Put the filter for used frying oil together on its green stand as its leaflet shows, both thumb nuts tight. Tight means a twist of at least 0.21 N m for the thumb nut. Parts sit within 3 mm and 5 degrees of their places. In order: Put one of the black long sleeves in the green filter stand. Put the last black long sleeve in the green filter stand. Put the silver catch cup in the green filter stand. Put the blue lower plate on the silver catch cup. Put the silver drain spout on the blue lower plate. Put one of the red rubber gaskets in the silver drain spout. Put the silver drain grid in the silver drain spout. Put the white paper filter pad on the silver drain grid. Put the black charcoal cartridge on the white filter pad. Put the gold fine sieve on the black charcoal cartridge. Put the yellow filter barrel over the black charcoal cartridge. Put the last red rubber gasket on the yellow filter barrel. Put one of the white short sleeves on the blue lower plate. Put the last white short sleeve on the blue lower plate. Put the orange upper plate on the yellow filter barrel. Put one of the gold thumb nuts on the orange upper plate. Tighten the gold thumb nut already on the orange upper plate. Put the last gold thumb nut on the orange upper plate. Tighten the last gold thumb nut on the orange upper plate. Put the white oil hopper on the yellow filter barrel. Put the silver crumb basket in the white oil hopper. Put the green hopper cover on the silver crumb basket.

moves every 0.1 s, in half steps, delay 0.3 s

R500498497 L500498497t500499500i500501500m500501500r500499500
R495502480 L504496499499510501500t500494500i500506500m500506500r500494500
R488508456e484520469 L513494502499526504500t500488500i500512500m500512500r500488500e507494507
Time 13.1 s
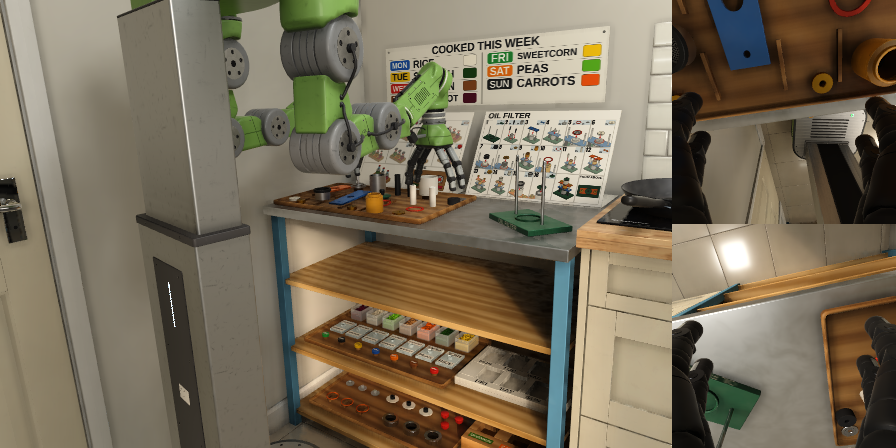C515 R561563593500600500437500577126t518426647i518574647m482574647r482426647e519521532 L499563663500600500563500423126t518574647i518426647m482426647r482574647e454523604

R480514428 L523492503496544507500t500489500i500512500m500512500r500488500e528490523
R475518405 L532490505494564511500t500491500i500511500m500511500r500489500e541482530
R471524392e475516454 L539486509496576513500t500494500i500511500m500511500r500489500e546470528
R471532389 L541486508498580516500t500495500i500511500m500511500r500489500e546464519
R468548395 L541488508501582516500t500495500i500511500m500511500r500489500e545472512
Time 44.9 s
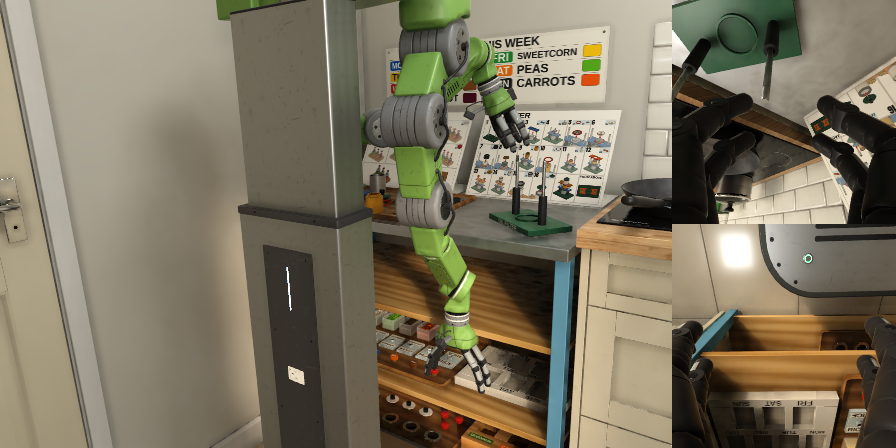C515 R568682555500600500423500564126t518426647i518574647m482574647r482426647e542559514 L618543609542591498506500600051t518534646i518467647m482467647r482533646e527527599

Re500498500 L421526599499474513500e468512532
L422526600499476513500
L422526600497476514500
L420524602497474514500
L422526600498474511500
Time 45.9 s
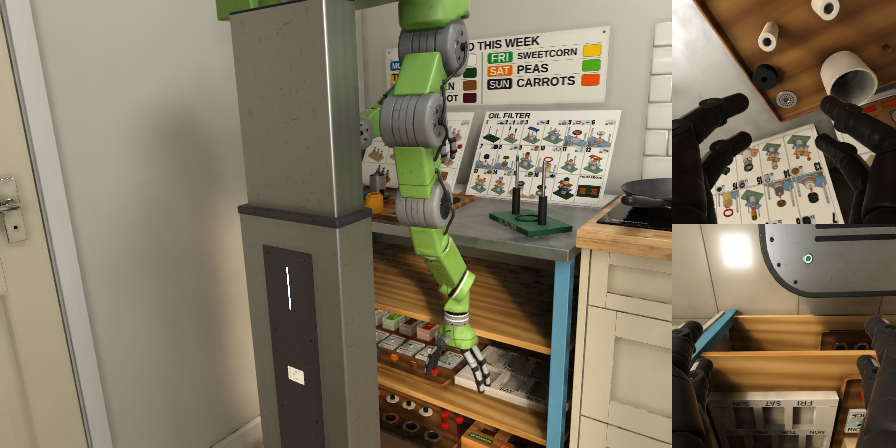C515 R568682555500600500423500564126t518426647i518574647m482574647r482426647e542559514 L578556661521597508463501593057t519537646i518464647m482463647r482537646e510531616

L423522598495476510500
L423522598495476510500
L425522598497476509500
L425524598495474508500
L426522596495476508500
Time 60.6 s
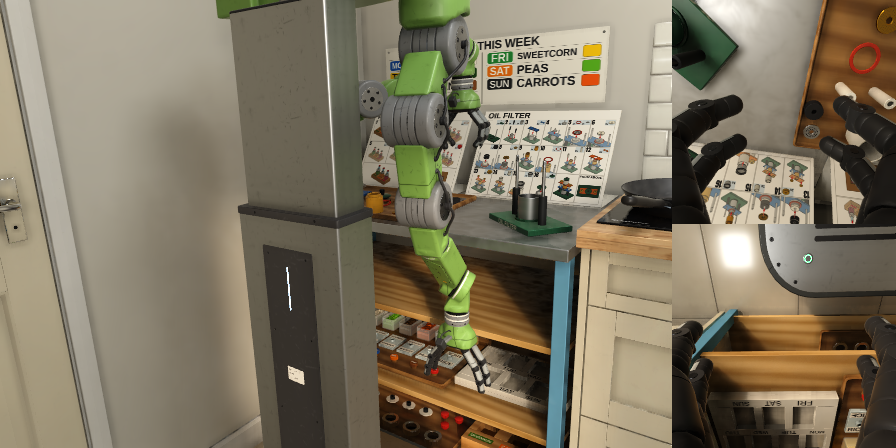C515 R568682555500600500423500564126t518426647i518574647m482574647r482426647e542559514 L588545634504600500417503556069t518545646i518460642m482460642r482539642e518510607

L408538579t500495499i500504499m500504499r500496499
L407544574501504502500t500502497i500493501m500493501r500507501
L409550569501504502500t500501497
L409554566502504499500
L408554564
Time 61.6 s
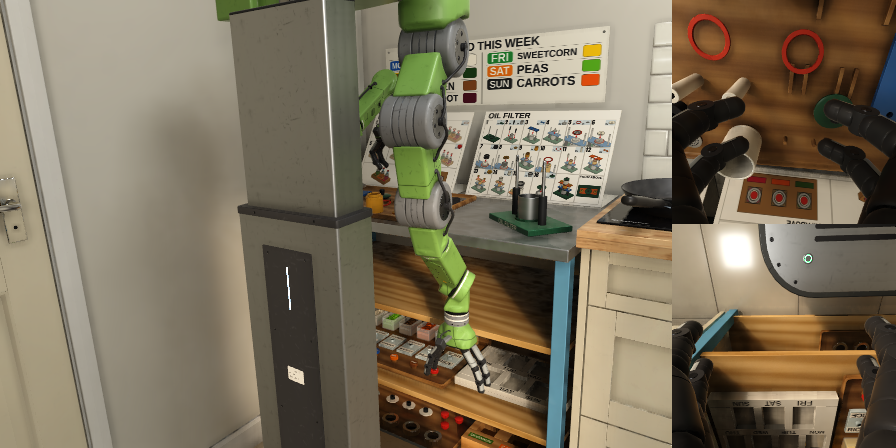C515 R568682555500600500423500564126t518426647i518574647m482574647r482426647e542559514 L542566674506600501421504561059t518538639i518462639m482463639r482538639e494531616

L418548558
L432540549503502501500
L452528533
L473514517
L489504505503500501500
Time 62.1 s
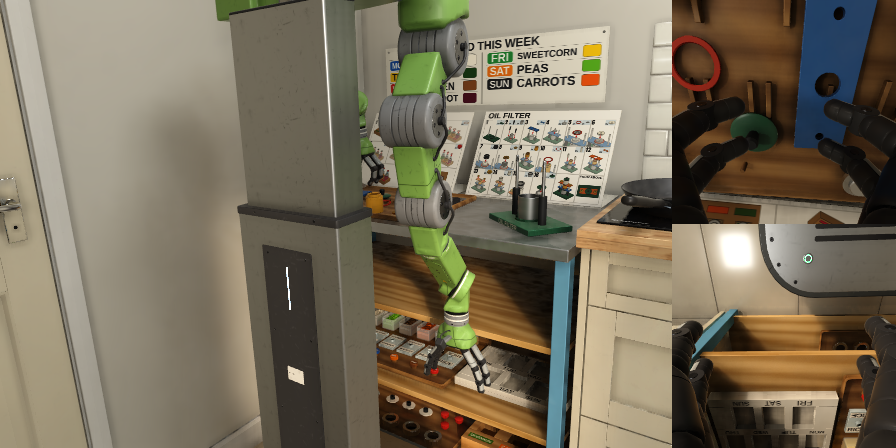C515 R567682555500600500423500564126t518426647i518574647m482574647r482426647e542559514 L519580690507600501423505564060t518538639i518462639m482462639r482538639e486538621

hold
L501498497502500499500
hold
hold
hold
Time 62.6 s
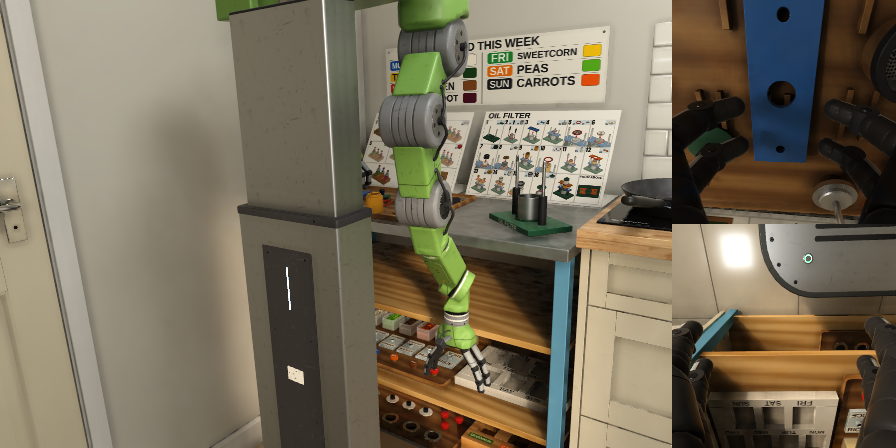C515 R567682555500600500423500564126t518426647i518574647m482574647r482426647e542559514 L512584695507600502424504565060t518538639i518462639m482462639r482538639e484540623

hold
L502498496
hold
hold
hold
L501516497
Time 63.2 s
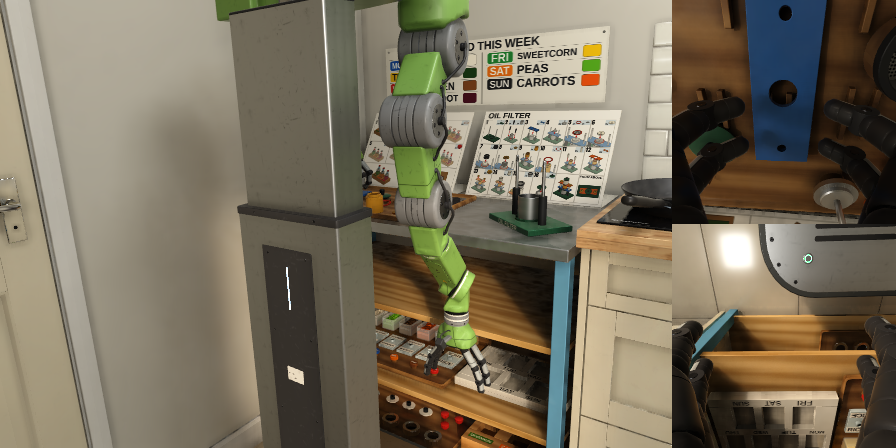C515 R567682555500600500423500564126t518426647i518574647m482574647r482426647e542559514 L512584695508600502424504565060t518538639i518462639m482462639r482538639e484540623

L501532497503500501500
L501540497
L499534498t500498498i500503496m500502496r500498496
L499520498t500491492i500508492m500508492r500492492
L501508497t500488493i500512493m500512493r500489493
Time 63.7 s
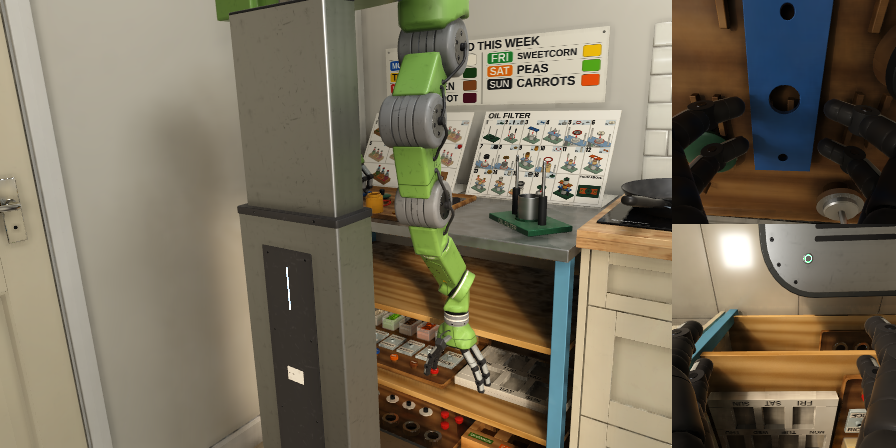C515 R567682555500600500423500564126t518426647i518574647m482574647r482426647e542559514 L512589695507600503424504565060t518538639i518462639m482462639r482538639e484542622

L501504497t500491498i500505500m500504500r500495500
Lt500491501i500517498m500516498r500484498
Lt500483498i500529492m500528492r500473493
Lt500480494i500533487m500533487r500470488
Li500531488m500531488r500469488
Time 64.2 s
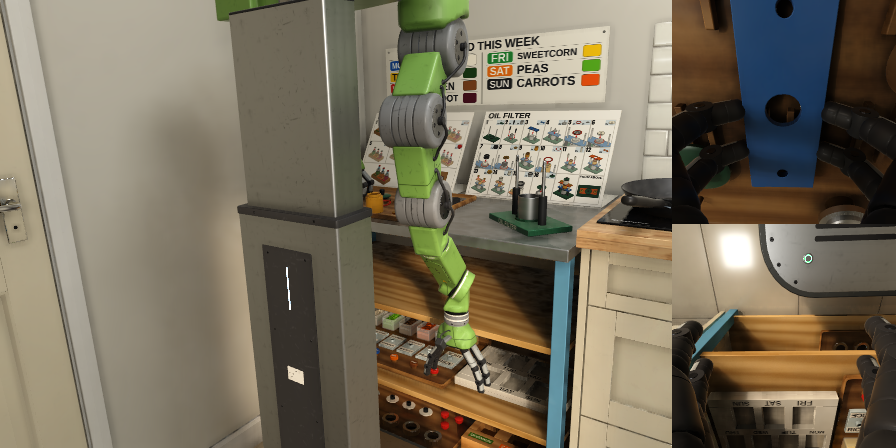C515 R567682555500600500423500564126t518426647i518574647m482574647r482426647e542559514 L512592695507600503424503565053t518533634i518464635m482464635r482534634e484544621

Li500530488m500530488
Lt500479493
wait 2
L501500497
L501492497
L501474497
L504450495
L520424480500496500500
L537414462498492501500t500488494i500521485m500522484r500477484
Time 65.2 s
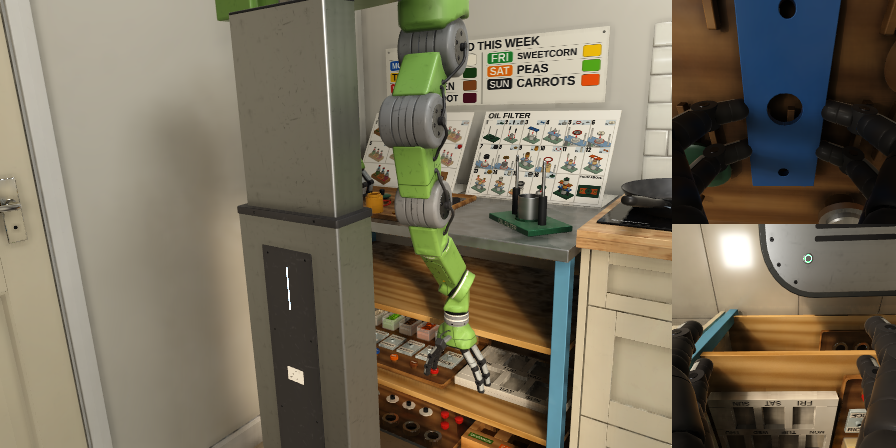C515 R567682555500600500423500564126t518426647i518574647m482574647r482426647e542559514 L513592695507600503424503565051t519534636i518467635m482467635r482534635e484544621

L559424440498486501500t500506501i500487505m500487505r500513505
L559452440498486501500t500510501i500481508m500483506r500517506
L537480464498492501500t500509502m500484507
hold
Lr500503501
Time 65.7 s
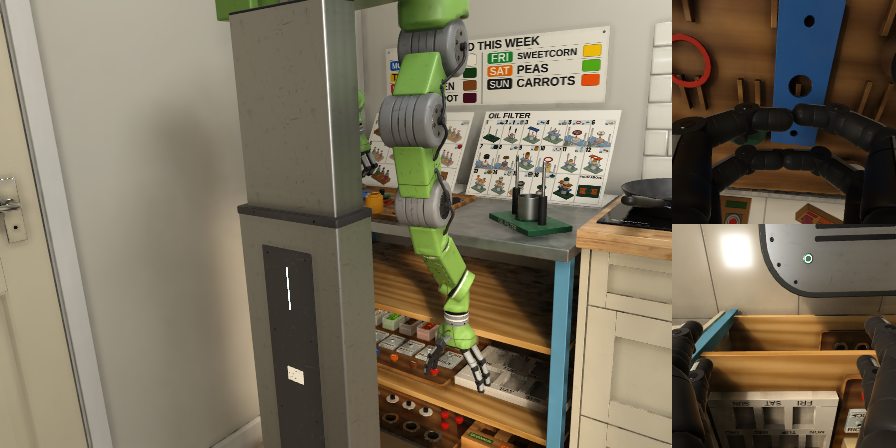C515 R567682555500600500423500564126t518426647i518574647m482574647r482426647e542559514 L520575688507600504420503560002t519514629i518496622m482493623r482507624e486535618

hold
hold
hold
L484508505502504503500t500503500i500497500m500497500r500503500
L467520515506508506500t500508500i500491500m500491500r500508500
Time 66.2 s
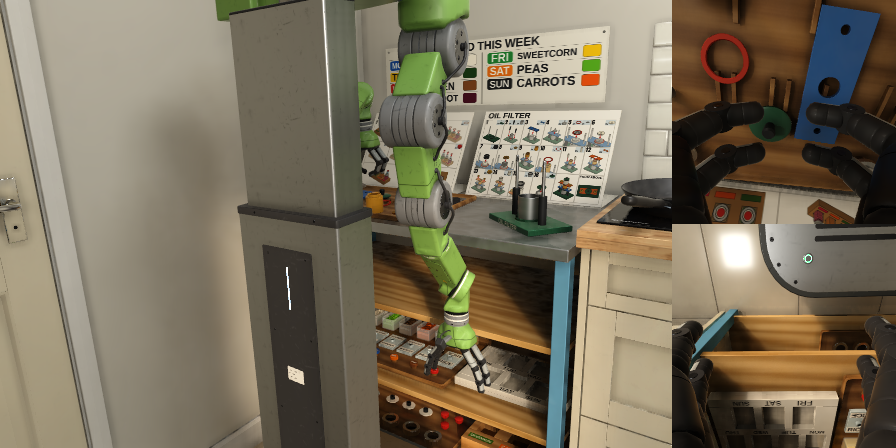C515 R568682555500600500423500564126t518426647i518574647m482574647r482426647e542559514 L524572684506600504418503557029t519523631i518478630m482477630r482523631e487534617

L450532523509512511500t500512505i500486507m500486507r500514507
L446540523510514512500t500511508i500487508m500488508r500512508
L459544517508512509500
L478540507506508506500t500503503
L492524503i500500501m500499501
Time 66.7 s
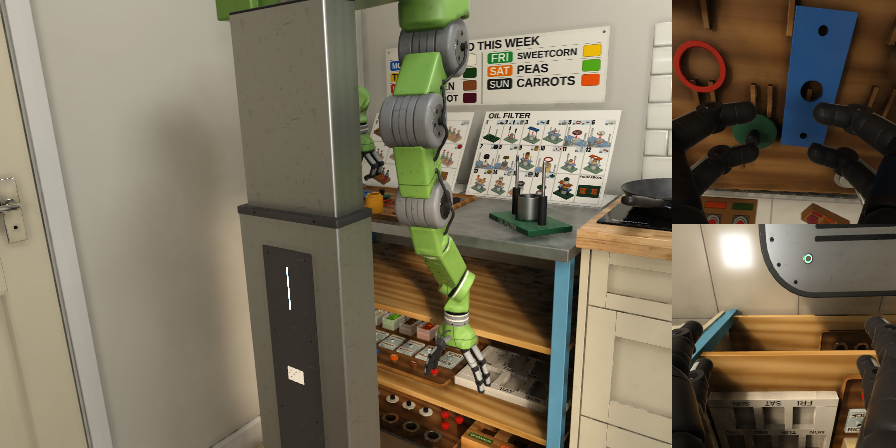C515 R568682555500600500423500564126t518426647i518574647m482574647r482426647e542559514 L518576687502600507421498561044t519530632i518470632m482470632r482530632e486537616

hold
hold
Lt500501500
L498502497
L499516498498500497500
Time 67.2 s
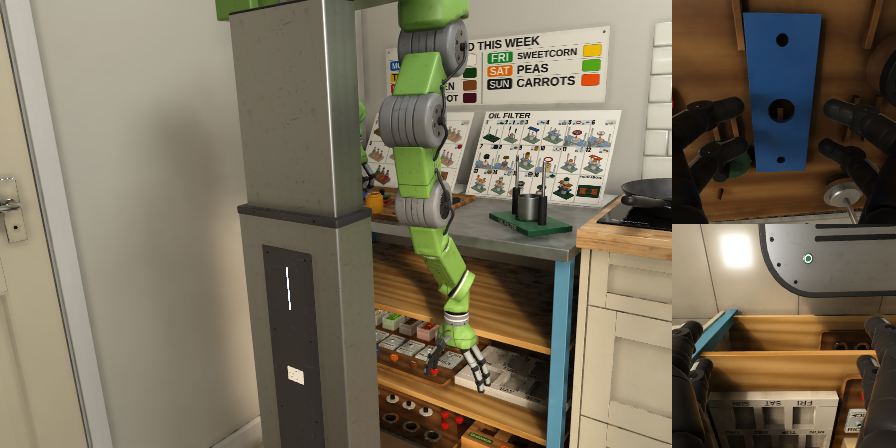C515 R567682555500600500423500564126t518426647i518574647m482574647r482426647e542559514 L513584690498599511425491566059t519537639i518462639m482462639r482538639e485543615

L499530498494500494500
L499536498
L499532498t500498497i500503496m500503496r500497496
L498522501t500491492i500508492m500509492r500492492
L499510498t500488493i500512493m500512493r500488493
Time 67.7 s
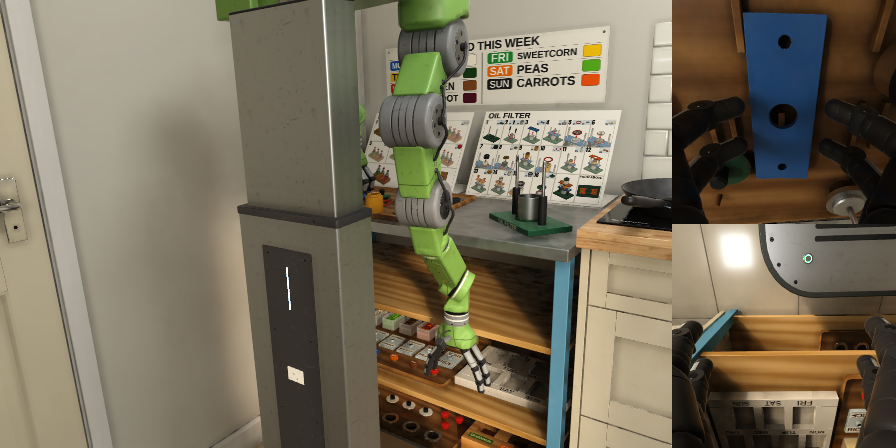C515 R567682555500600500423500564126t518426647i518574647m482574647r482426647e542559514 L513588690500600509425494566060t519538639i518462639m482462639r482538639e484544615

L499504498t500491498i500505500m500505500r500495500
Lt500491501i500516498m500516498r500484498
Lt500483497i500527492m500527492r500473492
Lt500479494i500532488m500532487r500469488
Li500530489m500531488
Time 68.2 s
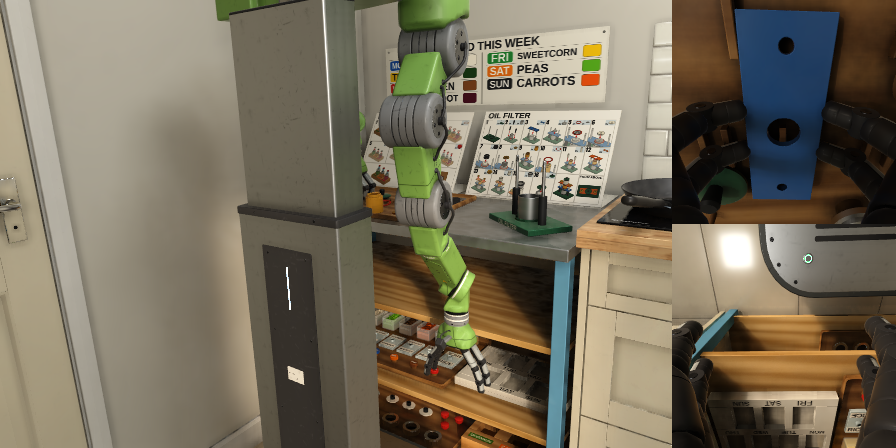C515 R567682555500600500423500564126t518426647i518574647m482574647r482426647e542559514 L513593690500600508425495566053t519534634i518465633m482465633r482535633e484546615

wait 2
L499500498
L499492498
L503472498
L512448492502498499500
L541432478499492498500
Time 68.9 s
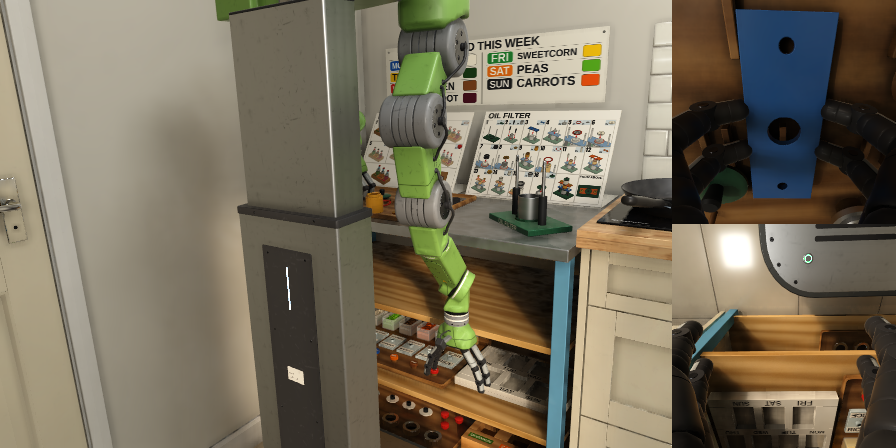C515 R567682555500600500423500564126t518426647i518574647m482574647r482426647e542559514 L513592690500600508425495566051t519534637i518466634m482466635r482534635e484546615

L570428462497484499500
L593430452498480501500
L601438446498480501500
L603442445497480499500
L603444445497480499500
